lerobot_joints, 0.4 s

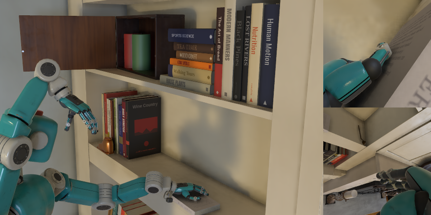R joints 168 -6 -102 32 -54 116 -138, 208 13 1657, 0 0 -100, 100 0 0, 63, tips 10 -8 81, 14 69 82, 3 70 83, -8 70 80, -19 69 68. L joints 42 46 -17 87 17 -55 37, 476 327 1326, 54 14 -83, -77 -33 -55, 15, tips 50 -47 53, 13 -75 80, 3 -70 83, -8 -70 80, -19 -69 67. Torso joints 668. Camera 586 -828 1916, -19 96 -22, 98 20 0
{"right_j1.pos": 168.4, "right_j2.pos": -5.9, "right_j3.pos": -101.7, "right_j4.pos": 32.1, "right_j5.pos": -53.6, "right_j6.pos": 115.8, "right_j7.pos": -137.6, "right_grip.pos": 100, "right_thumb_x.pos": 9.8, "right_thumb_y.pos": -7.6, "right_thumb_z.pos": 81.3, "right_index_x.pos": 13.9, "right_index_y.pos": 69.4, "right_index_z.pos": 82.1, "right_middle_x.pos": 2.6, "right_middle_y.pos": 69.8, "right_middle_z.pos": 82.7, "right_ring_x.pos": -8.3, "right_ring_y.pos": 70.1, "right_ring_z.pos": 80.3, "right_little_x.pos": -18.6, "right_little_y.pos": 68.6, "right_little_z.pos": 67.6, "left_j1.pos": 42.4, "left_j2.pos": 45.7, "left_j3.pos": -16.8, "left_j4.pos": 87.3, "left_j5.pos": 16.7, "left_j6.pos": -55.3, "left_j7.pos": 37.2, "left_grip.pos": 24, "left_thumb_x.pos": 49.6, "left_thumb_y.pos": -47.1, "left_thumb_z.pos": 52.9, "left_index_x.pos": 12.9, "left_index_y.pos": -75.1, "left_index_z.pos": 79.7, "left_middle_x.pos": 2.6, "left_middle_y.pos": -69.8, "left_middle_z.pos": 82.7, "left_ring_x.pos": -8.3, "left_ring_y.pos": -70.2, "left_ring_z.pos": 80.2, "left_little_x.pos": -19.2, "left_little_y.pos": -68.6, "left_little_z.pos": 67.3, "t1.pos": 667.6}

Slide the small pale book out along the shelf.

{"right_j1.pos": 168.4, "right_j2.pos": -5.7, "right_j3.pos": -101.6, "right_j4.pos": 32.8, "right_j5.pos": -53.5, "right_j6.pos": 115.4, "right_j7.pos": -137.2, "right_grip.pos": 100, "right_thumb_x.pos": 9.8, "right_thumb_y.pos": -7.6, "right_thumb_z.pos": 81.3, "right_index_x.pos": 13.9, "right_index_y.pos": 69.4, "right_index_z.pos": 82.1, "right_middle_x.pos": 2.6, "right_middle_y.pos": 69.8, "right_middle_z.pos": 82.7, "right_ring_x.pos": -8.3, "right_ring_y.pos": 70.0, "right_ring_z.pos": 80.3, "right_little_x.pos": -18.6, "right_little_y.pos": 68.6, "right_little_z.pos": 67.6, "left_j1.pos": 41.7, "left_j2.pos": 48.3, "left_j3.pos": -17.2, "left_j4.pos": 96.4, "left_j5.pos": 17.8, "left_j6.pos": -62.0, "left_j7.pos": 40.0, "left_grip.pos": 30, "left_thumb_x.pos": 60.7, "left_thumb_y.pos": -38.3, "left_thumb_z.pos": 56.0, "left_index_x.pos": 13.9, "left_index_y.pos": -69.4, "left_index_z.pos": 82.1, "left_middle_x.pos": 2.6, "left_middle_y.pos": -69.7, "left_middle_z.pos": 82.7, "left_ring_x.pos": -8.3, "left_ring_y.pos": -70.3, "left_ring_z.pos": 80.2, "left_little_x.pos": -18.6, "left_little_y.pos": -68.6, "left_little_z.pos": 67.6, "t1.pos": 668.3}
